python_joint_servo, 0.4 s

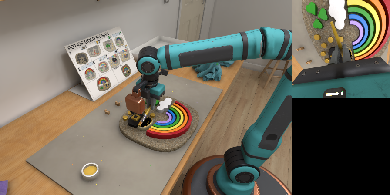R joints -42 -13 117 -7 79 -62, 409 278 98, 3 -13 -99, -96 -27 0, 10. Camera -124 783 645, 61 -55 -57, -65 -76 2
arm.servo_j([-0.732, -0.221, 2.037, -0.118, 1.387, -1.088])
arm.gripper.move(0.010)

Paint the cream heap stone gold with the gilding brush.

arm.servo_j([-0.734, -0.221, 2.037, -0.124, 1.387, -1.082])
arm.gripper.move(0.006)
